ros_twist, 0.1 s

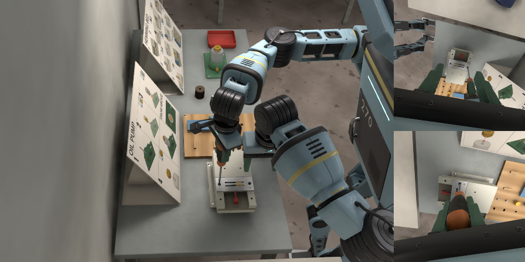R 530 30 229, 0 0 -100, 39 -92 0, 29. L 453 164 347, 0 -9 -100, 100 0 0, 60. Base. Camera 667 791 1193, -5 -66 -75, -100 5 3

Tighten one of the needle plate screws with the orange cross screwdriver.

right_twist: {linear: {x: 0.000, y: 0.000, z: -0.013}, angular: {x: 0.00, y: -0.01, z: 0.03}}
right_gripper: {position: 0.000}
left_twist: {linear: {x: 0.000, y: 0.000, z: 0.000}, angular: {x: 0.00, y: 0.00, z: 0.00}}
left_gripper: {position: 0.060}
cmd_vel: {linear: {x: 0.000, y: 0.000}, angular: {z: 0.00}}
